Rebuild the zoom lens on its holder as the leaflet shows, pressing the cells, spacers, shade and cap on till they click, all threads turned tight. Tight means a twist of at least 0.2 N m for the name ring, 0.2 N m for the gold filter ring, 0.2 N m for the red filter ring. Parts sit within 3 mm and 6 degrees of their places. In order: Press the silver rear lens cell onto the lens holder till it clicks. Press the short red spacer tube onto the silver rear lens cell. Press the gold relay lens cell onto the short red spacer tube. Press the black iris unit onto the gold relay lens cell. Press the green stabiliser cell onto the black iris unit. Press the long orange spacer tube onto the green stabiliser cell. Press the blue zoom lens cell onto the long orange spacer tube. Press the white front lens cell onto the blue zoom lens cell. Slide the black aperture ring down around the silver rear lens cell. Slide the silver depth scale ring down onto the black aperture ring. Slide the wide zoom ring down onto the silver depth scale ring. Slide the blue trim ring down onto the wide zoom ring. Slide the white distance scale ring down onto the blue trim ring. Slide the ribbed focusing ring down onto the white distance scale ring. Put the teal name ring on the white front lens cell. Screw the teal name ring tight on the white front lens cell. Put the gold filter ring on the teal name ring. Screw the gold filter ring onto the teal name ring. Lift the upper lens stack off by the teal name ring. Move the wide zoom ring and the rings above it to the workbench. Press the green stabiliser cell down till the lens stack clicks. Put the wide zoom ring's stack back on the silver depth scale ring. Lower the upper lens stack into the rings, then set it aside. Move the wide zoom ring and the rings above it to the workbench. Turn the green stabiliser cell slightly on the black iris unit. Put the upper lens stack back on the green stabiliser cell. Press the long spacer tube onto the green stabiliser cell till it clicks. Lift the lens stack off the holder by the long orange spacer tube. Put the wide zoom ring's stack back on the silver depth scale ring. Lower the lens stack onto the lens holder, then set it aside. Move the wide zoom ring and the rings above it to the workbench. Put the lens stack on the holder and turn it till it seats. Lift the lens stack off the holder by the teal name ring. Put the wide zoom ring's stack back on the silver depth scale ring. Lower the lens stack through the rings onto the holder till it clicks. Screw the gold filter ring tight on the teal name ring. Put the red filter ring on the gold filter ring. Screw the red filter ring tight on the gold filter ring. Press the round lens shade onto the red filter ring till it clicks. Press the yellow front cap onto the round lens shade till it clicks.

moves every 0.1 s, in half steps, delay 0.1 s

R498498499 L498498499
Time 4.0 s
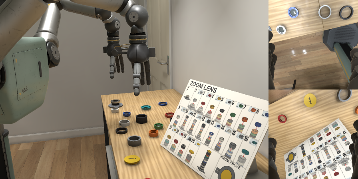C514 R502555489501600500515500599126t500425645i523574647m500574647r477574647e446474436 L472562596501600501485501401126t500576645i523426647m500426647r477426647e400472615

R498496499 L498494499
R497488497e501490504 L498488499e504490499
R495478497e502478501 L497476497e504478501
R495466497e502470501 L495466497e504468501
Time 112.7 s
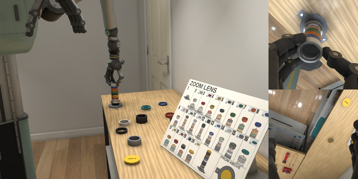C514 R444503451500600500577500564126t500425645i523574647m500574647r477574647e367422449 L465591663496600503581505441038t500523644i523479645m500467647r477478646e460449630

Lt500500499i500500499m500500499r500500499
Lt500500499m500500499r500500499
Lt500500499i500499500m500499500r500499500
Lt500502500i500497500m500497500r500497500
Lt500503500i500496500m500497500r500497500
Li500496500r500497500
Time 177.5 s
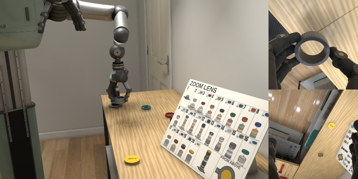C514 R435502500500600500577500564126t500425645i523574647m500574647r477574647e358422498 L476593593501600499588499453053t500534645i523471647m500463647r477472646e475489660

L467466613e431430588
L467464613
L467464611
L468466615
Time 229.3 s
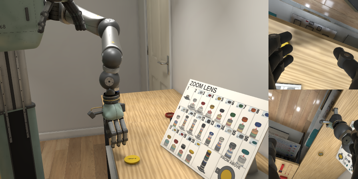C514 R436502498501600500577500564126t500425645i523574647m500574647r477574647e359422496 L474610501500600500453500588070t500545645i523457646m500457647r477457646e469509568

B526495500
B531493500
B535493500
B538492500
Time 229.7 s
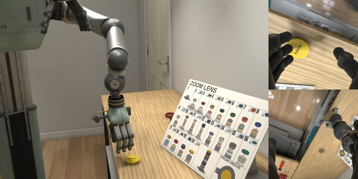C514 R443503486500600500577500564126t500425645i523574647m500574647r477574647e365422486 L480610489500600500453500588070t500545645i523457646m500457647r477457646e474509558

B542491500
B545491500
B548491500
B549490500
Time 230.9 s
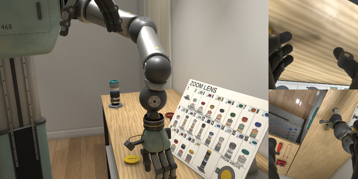C514 R473502430501600500577500564126t500425645i523574647m500574647r477574647e395422430 L511610433500600500453500588070t500545645i523457646m500457647r477457646e505509503

B539492500
B535493500
B531494500
B526495500
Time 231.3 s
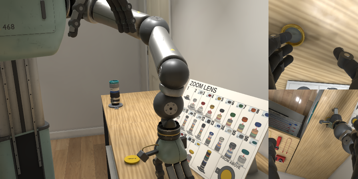C514 R481503417500600500577500564126t500425645i523574647m500574647r477574647e403422415 L518610419500600501453500588070t500545645i523457646m500457647r477457646e514509487

B521495500
B516496500
B511498500
hold
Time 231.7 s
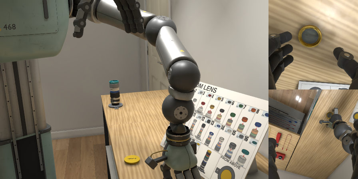C514 R486503407500600500577500564126t500425645i523574647m500574647r477574647e408422406 L523610410500600501453500588070t500545645i523457646m500457647r477457646e518509478

hold
hold
hold
hold
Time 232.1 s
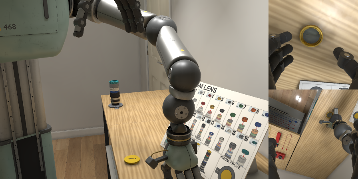C514 R486502408501600500577500564126t500425645i523574647m500574647r477574647e409422405 L524610410500600500453500588070t500545645i523457646m500457647r477457646e519509478

hold
hold
hold
hold
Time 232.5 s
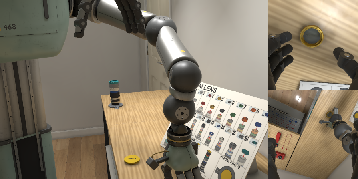C514 R486503407500600500577500564126t500425645i523574647m500574647r477574647e409422405 L524610410500600501453500588070t500545645i523457646m500457647r477457646e519509477

L496538501t500499500i500501500r500501500
L495576497t500496500i500504500m500504500r500504500
L496566499t500495500i500505500m500505500r500505500
L498532499498500499500t500499500i500501500m500501500r500501500
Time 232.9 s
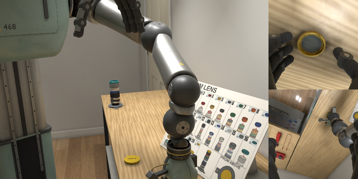C514 R486502408501600500577500564126t500425645i523574647m500574647r477574647e409422405 L523619410500600501453499588069t500544645i523457646m500457647r477458646e515514474

L496510501t500495500i500502500m500502500r500502500
Lt500499500
Lt500495500i500505500m500505500r500505500
Lt500493500i500508500m500508500r500508500
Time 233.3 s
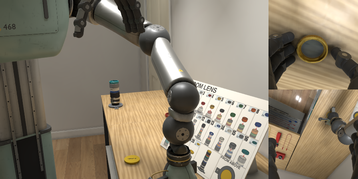C514 R486502407501600500577500564126t500425645i523574647m500574647r477574647e409422405 L523623409500600500453501588062t500540645i523461646m500460646r477461646e513516474

Lt500490500i500511500m500511500r500511500
Lt500489500i500511500m500512500r500511500
Lt500495499i500502500m500502500r500502500
Lt500490498i500501499m500505499r500501499
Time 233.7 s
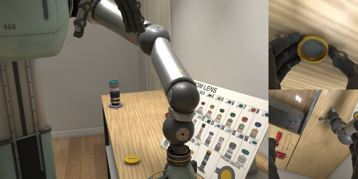C514 R486502407501600500577500564126t500425645i523574647m500574647r477574647e409422405 L523623409500600500453500588050t500534645i523472646m500466647r477472646e513516474

Lt500486496i500502499m500508498r500502499
hold
Lt500485496i500506499m500513498r500506499
Lt500486497i500507499m500515498
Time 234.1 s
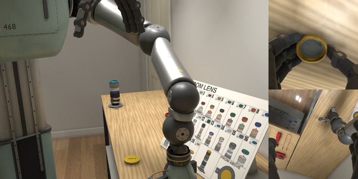C514 R486502407501600500577500564126t500425645i523574647m500574647r477574647e409422405 L523623410500600500453501588049t500531644i523472646m500465647r477473646e513516474

hold
hold
L496468509500502500500
L493440524502506500500
L492442560500518500500
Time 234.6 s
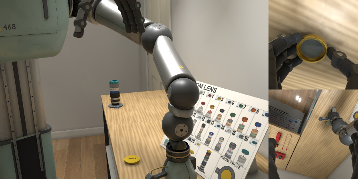C514 R486503407501600500577500564126t500425645i523574647m500574647r477574647e409422405 L523621410500600500453501588048t500531644i523473646m500465647r477474646e515515476

L488460595500530502500e561476590
L486470616500534502500e557474600
L484474623502536501500
L484476621502538501500
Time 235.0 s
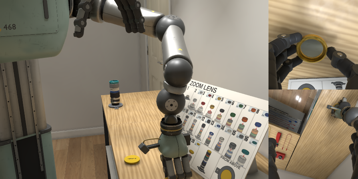C514 R486502407501600500577500564126t500425645i523574647m500574647r477574647e409422405 L522611428501600499471501596048t500531644i523473646m500465647r477474646e528509495

L485476619500538502500
L484476621500538502500
L484476621502536501500
L483476617502536501500
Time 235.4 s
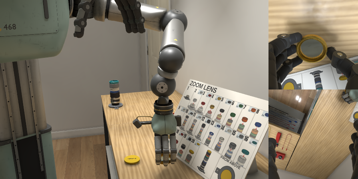C514 R486502407501600500577500564126t500425645i523574647m500574647r477574647e409422405 L519605458500600499503501600048t500531644i523473646m500465647r477474646e535504520

L485476619500538500500
L485476617500536500500
L485474619500536502500
L485474617500536502500
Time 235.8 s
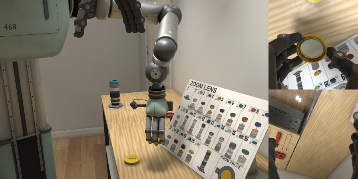C514 R486502407500600500577500564126t500425645i523574647m500574647r477574647e409422405 L516600484501600499531500595048t500531644i523473646m500465647r477474646e533497545

L483476617500536500500
L485476617500538500500
L485476621500538500500
L485474617500536500500
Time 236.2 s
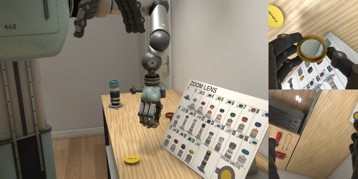C514 R486502407500600500577500564126t500425645i523574647m500574647r477574647e409422405 L513595510500600500557500582048t500531644i523473646m500465647r477474646e523487571

L485474617500536500500e408442598
L484476615500538500500
L485476617498538500500
L485476619500538500500
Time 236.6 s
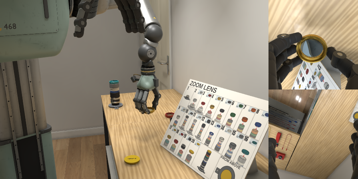C514 R486502407500600500577500564126t500425645i523574647m500574647r477574647e409422405 L511591533500600500575500566048t500531644i523473646m500465647r477474646e503474592

L486476616500538500500e392440546
L487476618500538500500e391444536
L487474618500538498500e400446522
L485474619500538498500e416448508
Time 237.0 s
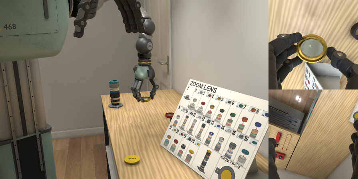C514 R486502407500600500577500564126t500425645i523574647m500574647r477574647e409422405 L508585562500600500592500540048t500531644i523473646m500465647r477474646e479460603

L485476619500538500500e430454500
L485476617500536500500e458446487
L485474621500538498500e498424467
L487476618501538498500e536422454
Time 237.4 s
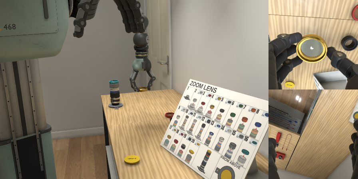C514 R486502407501600500577500564126t500425645i523574647m500574647r477574647e409422405 L505580589500600500599500512048t500531644i523473646m500465647r477474646e463448603

L486476616501538498500e556438452
L486474616500536500500e551460463
L487474610500534500500e523488486
L488482589500528498500e508502498
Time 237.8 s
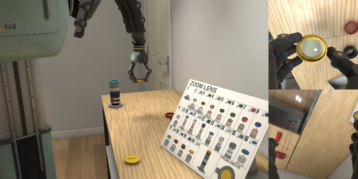C514 R486503407500600500577500564126t500425645i523574647m500574647r477574647e409422405 L503575614499600500599501484048t500531644i523473646m500465647r477474646e473434594

L486486569501522498500e504506501
L490490537
L496494511500502500500
hold
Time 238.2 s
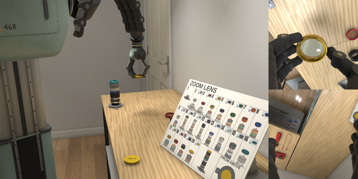C514 R486502408501600500577500564126t500425645i523574647m500574647r477574647e409422405 L502573627500600500596500471048t500531644i523473646m500465647r477474646e473435594

hold
hold
hold
B497499500
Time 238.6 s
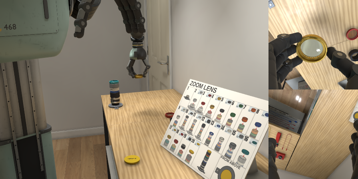C514 R486503407500600500577500564126t500425645i523574647m500574647r477574647e409422405 L502573626500600500596500471048t500531644i523473646m500465647r477474646e474435594

B488497500
B475495500
B462492500
B452489500
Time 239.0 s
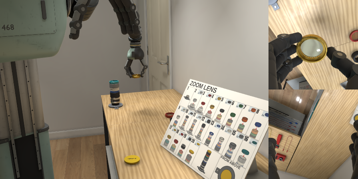C514 R481503411500600500577500564126t500425645i523574647m500574647r477574647e404422408 L497573630499600500596501471048t500531644i523473646m500465647r477474646e469435597

B445487500
R492498502 B442487500
B443487500
B449489501
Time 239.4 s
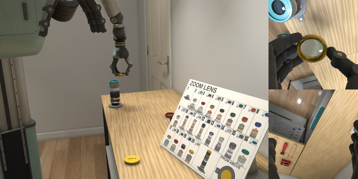C514 R462502426501600500577500564126t500425645i523574647m500574647r477574647e385422422 L478572645500600500596500472048t500531644i523473646m500465647r477474646e450435611

B458491501
B469493500
B482495500
hold
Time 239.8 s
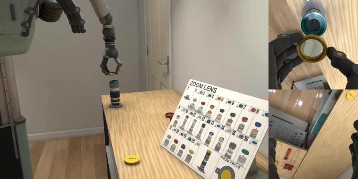C514 R445502439501600500577500564126t500425645i523574647m500574647r477574647e370423435 L461573658500600499596500472048t500531644i523473646m500465647r477474646e435435623

hold
hold
hold
hold
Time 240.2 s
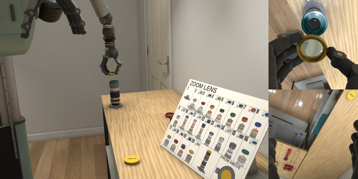C514 R447503437500600500577500564126t500425645i523574647m500574647r477574647e369423435 L462573656500600500596500472048t500531644i523473646m500465647r477474646e433435624

hold
Lm500516497r500503500
L498498499
hold
